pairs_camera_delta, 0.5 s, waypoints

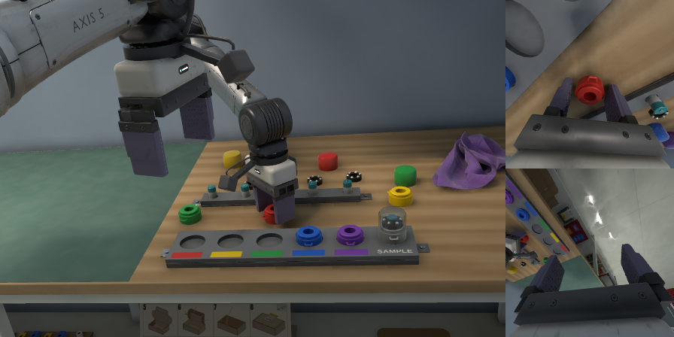R -86 -26 595, 11 91 41, -40 41 -82, 94. L 42 76 997, 11 91 40, -52 -29 80, 54. Base. Camera 500, -11 -91 -41

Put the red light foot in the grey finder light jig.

L: position x=+0 y=+0 z=+0 grip=-16
